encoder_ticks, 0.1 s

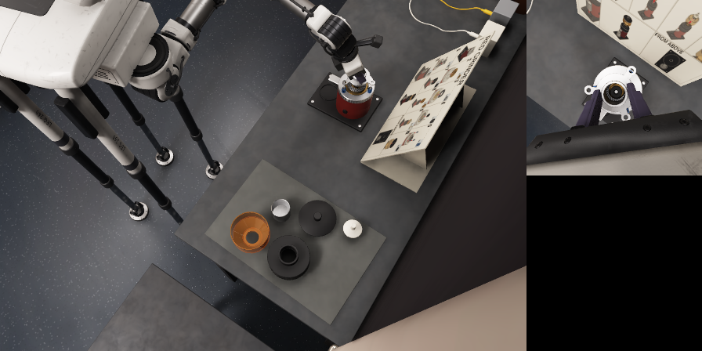R joints -81 102 87 107 -82 -78 -63, 740 261 191, 32 22 -92, 56 -83 0, 41. Torso joints 639. Base. Camera 834 -534 1324, -20 33 -92, 94 34 -8
1128,3211,3043,3265,1110,1161,1337,41,639,0,0,2048

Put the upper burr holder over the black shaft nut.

1128,3207,3047,3269,1115,1163,1333,31,639,0,0,2048
